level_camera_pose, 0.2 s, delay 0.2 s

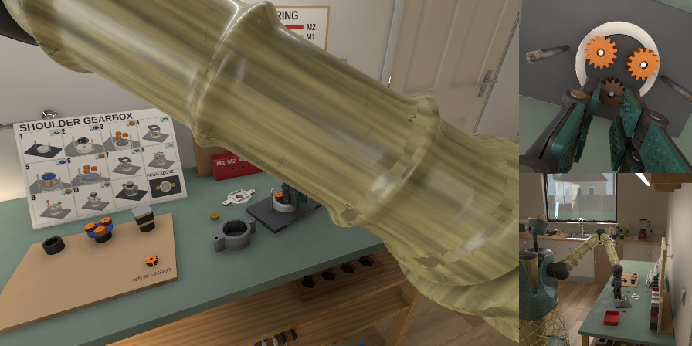R 86 383 575, 0 100 0, 78 1 63, 20. Camera 1263, -2 47 88, 100 3 0
R522596394500600500578501563020

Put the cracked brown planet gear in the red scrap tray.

R522586394500600500578501563010
